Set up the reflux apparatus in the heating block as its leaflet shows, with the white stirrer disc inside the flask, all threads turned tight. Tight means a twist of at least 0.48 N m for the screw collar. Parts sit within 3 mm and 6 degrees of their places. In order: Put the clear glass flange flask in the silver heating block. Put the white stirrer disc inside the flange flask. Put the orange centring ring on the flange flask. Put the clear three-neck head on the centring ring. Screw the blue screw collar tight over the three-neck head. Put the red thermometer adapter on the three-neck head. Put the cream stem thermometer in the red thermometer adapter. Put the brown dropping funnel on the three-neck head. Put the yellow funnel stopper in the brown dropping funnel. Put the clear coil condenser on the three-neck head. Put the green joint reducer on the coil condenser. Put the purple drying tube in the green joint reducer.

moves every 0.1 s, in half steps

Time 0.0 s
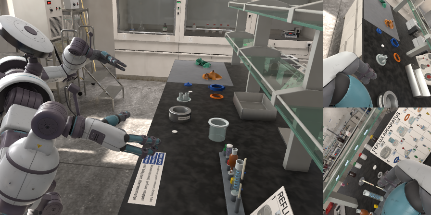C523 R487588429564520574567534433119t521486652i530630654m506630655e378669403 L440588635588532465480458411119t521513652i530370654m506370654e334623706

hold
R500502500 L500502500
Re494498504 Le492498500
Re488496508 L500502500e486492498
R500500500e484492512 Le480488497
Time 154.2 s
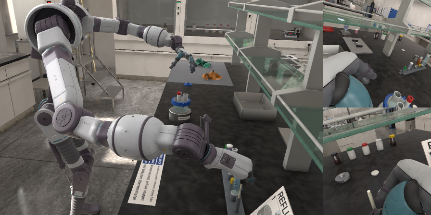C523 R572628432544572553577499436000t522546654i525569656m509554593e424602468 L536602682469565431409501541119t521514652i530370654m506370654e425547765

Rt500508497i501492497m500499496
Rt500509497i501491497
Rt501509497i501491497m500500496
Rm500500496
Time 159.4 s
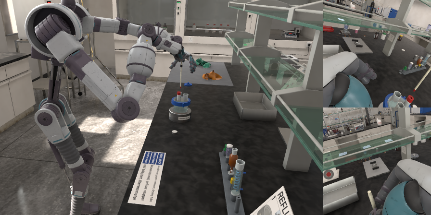C523 R530577628544574551576499436000t522546653i525568655m509555578e460622543 L536602682469565430409501541119t521514652i530370654m506370654e425547765

R501514504
hold
hold
hold
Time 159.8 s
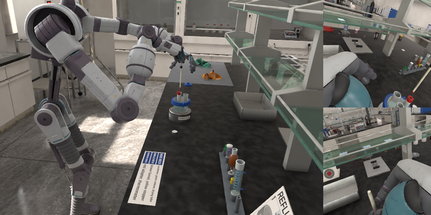C523 R530578628544573552577499436000t522546653i525568655m509555578e459623543 L536602681469565431409501541119t521514652i530370654m506370654e425547765

hold
R498502500
R498506500500500502500
R498510500
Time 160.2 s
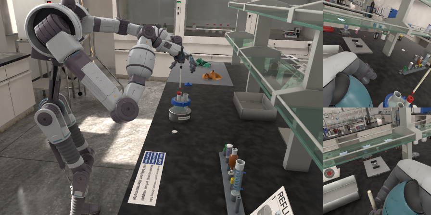C523 R530579629544573552577499436000t522546653i525568655m509555578e459623543 L536602682469565431409501541119t521514652i530370654m506370654e425547765

R498512500500500502500
R498512500500500502500
R498512500
R498512500
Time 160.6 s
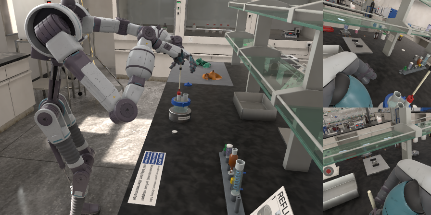C523 R529581629543574552577500436000t522546653i525568655m509555578e457624543 L536602682469565431409501541119t521514652i530370654m506370654e425547765

R498512500
R500512500
R500512500
R500512500
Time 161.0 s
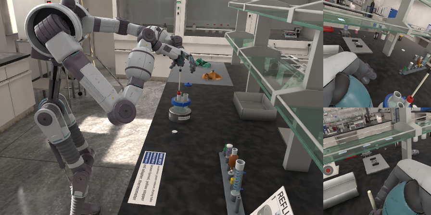C523 R529584629543574552577500436000t522546653i525568655m509555578e456626542 L536602682469565431409501541119t521514652i530370654m506370654e425547765

R500512500
R500510500
hold
hold
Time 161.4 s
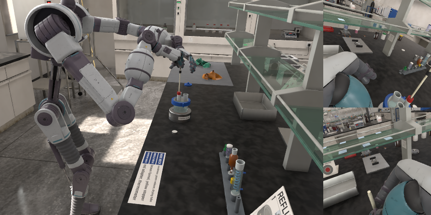C523 R529586629543574552577500436000t522546653i525568655m509555578e454627541 L536602682469565431409501541119t521514652i530370654m506370654e425547765

hold
R500512500e496502491
R500524500e489506486
R500544500e476516480
R500556500e466522480
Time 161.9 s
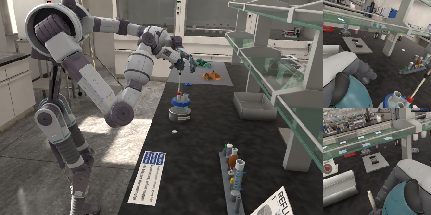C523 R529590629543574552577500436000t522546653i525568655m509555578e452628539 L536602682469565430409501541119t521514652i530370654m506370654e425547765

R500568498e460524475
R500566498e460522475
R500566500e463520477
R498564500e463520479
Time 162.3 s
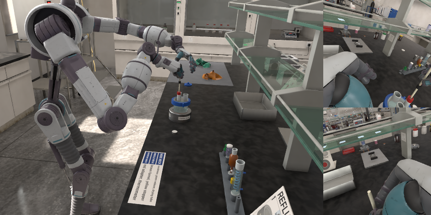C523 R529602629543574552577500436000t522546653i525568655m509555578e444632534 L536602682469565431409501541119t521514652i530370654m506370654e425547765

R500558500e468516482
R500550498e473514485
R500534500e480508490
R498524500e486506493
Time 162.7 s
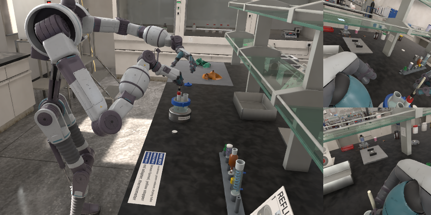C523 R529614629543574552577500436000t522546653i525568655m509555578e439635531 L536602682469565431409501541119t521514652i530370654m506370654e425547765

R500508500
hold
R500502500
Rt501509498i502491497
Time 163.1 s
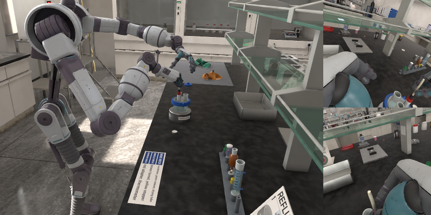C523 R529615629543574552577500436000t522546653i525568655m509555578e438636531 L536602682469565431409501541119t521514652i530370654m506370654e425547765

hold
Rt501504499i501495499
R500498500t501500500i499500500
Rt500499500i499500500
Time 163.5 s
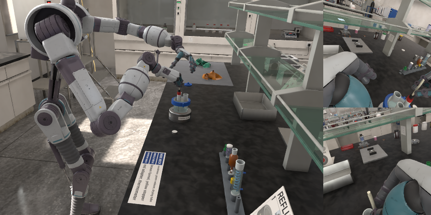C523 R529615629543574552577500436000t522546653i525568655m509555578e438636531 L536602682469565431409501541119t521514652i530370654m506370654e425547765

Ri499501500
R498494498t500499499
R495488493t500499499i500501499
R488476480t500495500i499505499m500500501
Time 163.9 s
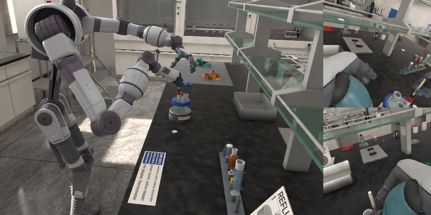C523 R529614628543574552577500436000t522544653i524569655m509555578e438635531 L536602682469565430409501541119t521514652i530370654m506370654e425547765

R481466465t500492500i499510499m500500502
R487464443t500489500i498512500m500499509e498488458
R503476422t500489500i499512500m500499506e491484433
R519494400500498502500t500489500i499511500m500497506e480480410
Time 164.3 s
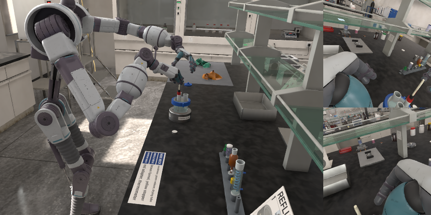C523 R526608620543574552577500436012t521535653i523580654m509554584e437633523 L536602682469565430409501541119t521514652i530370654m506370654e425547765

R530508386500496502500t500489500i499511500m500498505e470478398
R537510380500496500500t500491500i499509500m500501506e464472391
R539510378498496500500t500495500e461466394
R539510378500496500500m500502503e459460396
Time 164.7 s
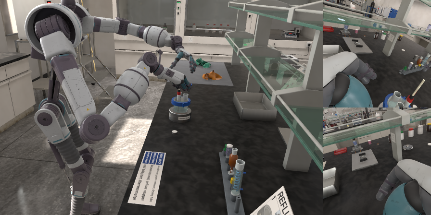C523 R533609595541574553578501438031t521522653i522594654m509554592e431628502 L536602681469565431409501541119t521514652i530370654m506370654e425547765

R539512380500496500500e455458399
R539514380500496500500e457454405
R539512380500496498500e458450411
R539514378498496500500
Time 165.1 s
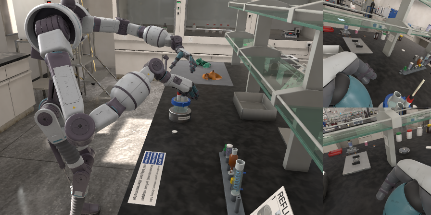C523 R541612570539574554580501440032t521522653i522594654m509555593e422619483 L536602682469565430409501541119t521514652i530370654m506370654e425547765

R537514378498496500500
R539508378500496500500
R539512378500496500500e464442434
R539514380500496500500e469438439
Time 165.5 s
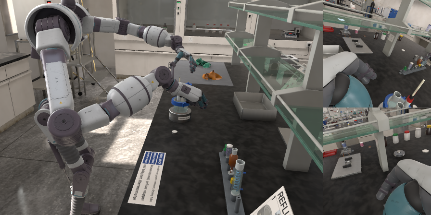C523 R549615546537575555582501443032t521522653i522594654m509555593e415608468 L536602682469565431409501541119t521514652i530370654m506370654e425547765

R539512380500496500500e475440444
R539512380500496498500e478444451
R539516378500496500500
R539510378500496500500
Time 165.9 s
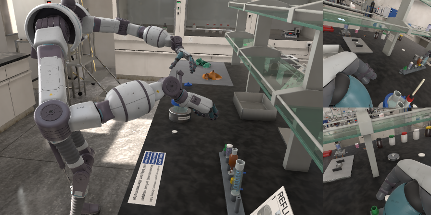C523 R555618525536575556584501446032t521522653i522594654m509555593e410596458 L536602682469565431409501541119t521514652i530370654m506370654e425547765

R539510378500496500500
R539514380
R539512380498498498500
R539510380498496498500
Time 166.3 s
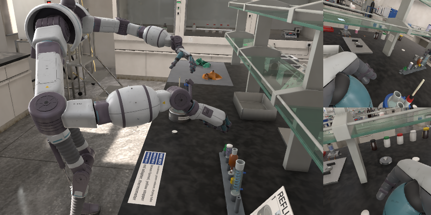C523 R564620497534575557586501448032t521522653i522594654m509555593e411587453 L536602682469565431409501541119t521514652i530370654m506370654e425547765

R537512380
R535512391500498500500
R530510406
R523506430
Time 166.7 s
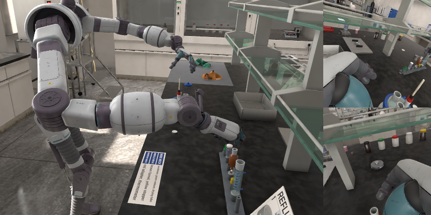C523 R571622475532575557587501450032t521522653i522594654m509555593e415584453 L536602682469565431409501541119t521514652i530370654m506370654e425547765

R513506455
R508504478
R502500491
hold
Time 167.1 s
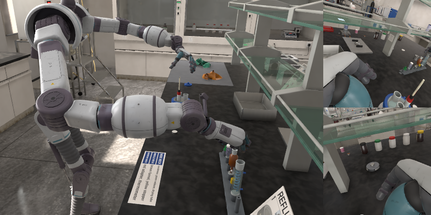C523 R573623469533575557587500450032t521522653i522594654m509555593e417585454 L536602682469565431409501541119t521514652i530370654m506370654e425547765

hold
hold
R505508505500498500500t500502500i500499500
R509516513t500505500i500496500
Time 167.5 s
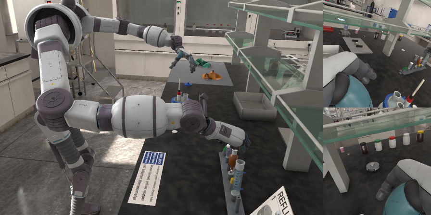C523 R574624469532576557587500451031t521523653i522594654m509555593e417585454 L536602682469565431409501541119t521514652i530370654m506370654e425547765

R515532526t500505500e515514513
R519540533t500504500i500496500e518520517
R520546537t500503500i500496500
R519546535t500503500
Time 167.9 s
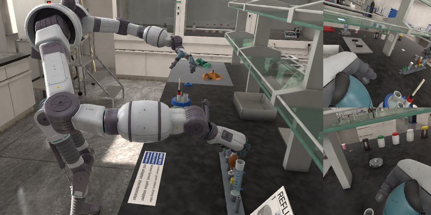C523 R577632476532576557587501451024t522528653i522588654m509555593e421589458 L536602682469565431409501541119t521514652i530370654m506370654e425547765

R515534526t500503500i501496500
R510522518t500503500i501496500
R504512507498500500500t500504500
Ri500497500
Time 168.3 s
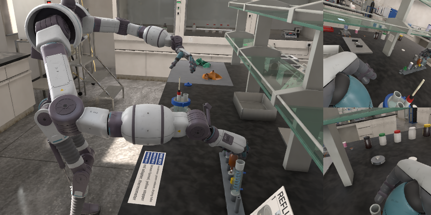C523 R579636479532576557587500451018t522531653i523584654m509555593e423593461 L536602682469565431409501541119t521514652i530370654m506370654e425547765

Rt500504500i500497500
Rt500504500i500497500
Rt499504500i500496500
Rt499504500
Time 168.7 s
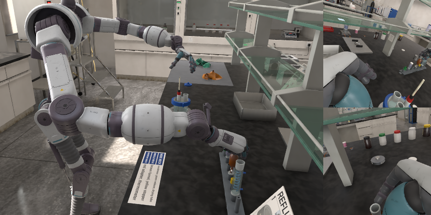C523 R579636479532576557587500451011t521536653i523580655m509555593e423592461 L536602682469565431409501541119t521514652i530370654m506370654e425547765

Rt499504500i500496500
Rt500504500i500496500
Rt500504500
Rt500501500i500496500
Rt500503499i500497499m500500499
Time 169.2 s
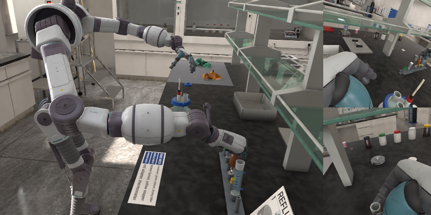C523 R579636479532576557587500451006t521539653i523577655m509555593e423592461 L536602682469565431409501541119t521514652i530370654m506370654e425547765

Rt501507498i501493498m500499496
Rt501512497i501490497
Rt501511497m500500496
Rt501512497i502490497m500500496
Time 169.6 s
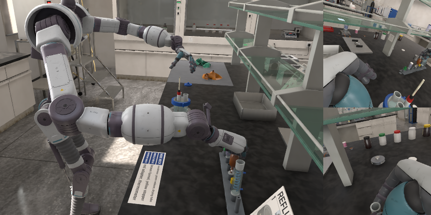C523 R579636479532576557587500451004t521541653i524576655m509554589e423592461 L536602682469565431409501541119t521514652i530370654m506370654e425547765

Rm500500496
Rm500500496
R500498500i501489497m500500496
R500490500
